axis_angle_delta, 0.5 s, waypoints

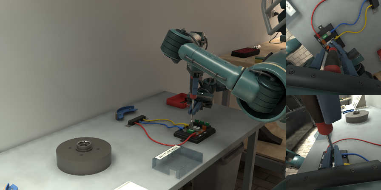R 427 4 100, -17 94 -29, 98 18 0, 7. L 429 2 195, -1 -1 -100, 68 -73 0, 46. Base. Camera -339 1278 652, 60 -74 -31, -77 -64 2

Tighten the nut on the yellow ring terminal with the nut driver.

right position: 0.0 0.0 0.0; gripper: 0.7
left position: 0.0 0.0 0.0; rotation: 0.00 0.00 1.00 48.7; gripper: 0.6
base: 0.0 0.0 0.0
